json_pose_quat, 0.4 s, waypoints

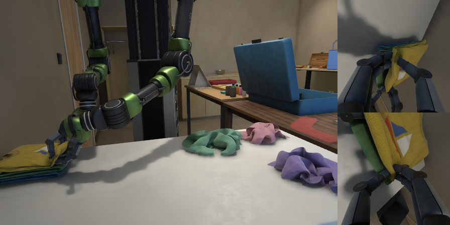R 367 -222 868, 34 -56 -76, 3 -80 60, 3, tips 0 -14 144, 12 5 147, -12 6 148. L 484 -172 868, 13 -64 -76, 37 -68 63, 4, tips 0 12 145, 12 -9 146, -12 -9 145. Base. Camera 1033 303 1149, -95 -19 -24, -18 98 -4
{"right": {"position": [0.367, -0.222, 0.868], "rotation": [0.310, 0.935, 0.069, 0.158], "gripper": 0.003, "thumb": [0.000, -0.014, 0.144], "index": [0.012, 0.005, 0.147], "middle": [-0.012, 0.006, 0.148]}, "left": {"position": [0.484, -0.172, 0.868], "rotation": [0.346, 0.917, 0.199, -0.004], "gripper": 0.004, "thumb": [0.000, 0.012, 0.145], "index": [0.012, -0.009, 0.146], "middle": [-0.012, -0.009, 0.145]}, "base": [0.000, 0.000, 0.000]}

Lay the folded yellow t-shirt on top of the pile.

{"right": {"position": [0.365, -0.216, 0.866], "rotation": [0.310, 0.935, 0.069, 0.157], "gripper": 0.000, "thumb": [0.000, 0.009, 0.133], "index": [0.012, -0.014, 0.137], "middle": [-0.012, -0.016, 0.136]}, "left": {"position": [0.482, -0.166, 0.866], "rotation": [0.351, 0.915, 0.200, -0.006], "gripper": 0.000, "thumb": [0.000, -0.012, 0.133], "index": [0.012, 0.009, 0.137], "middle": [-0.012, 0.007, 0.138]}}
